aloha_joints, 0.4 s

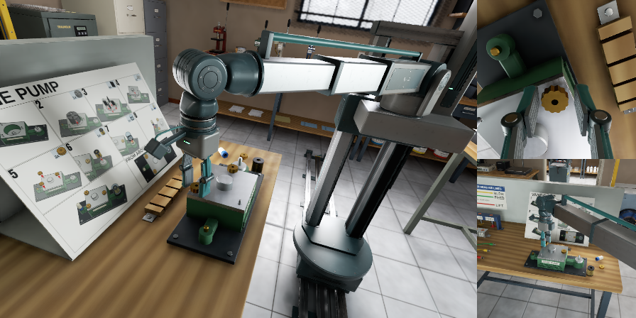R joints 40 91 198 198 0 -91 -20, 703 -551 94, -1 0 -100, -35 -94 0, 36. Torso joints 676. Base. Camera 1087 -390 411, -85 -17 -51, -26 96 12
[0.700, 1.589, 0.198, 0.198, -0.003, -1.594, -0.342, 0.37, 0.676, 0.000, 0.000, 0.000]

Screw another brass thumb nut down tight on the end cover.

[0.698, 1.589, 0.197, 0.197, -0.011, -1.590, -1.449, 0.37, 0.676, 0.000, 0.000, 0.000]
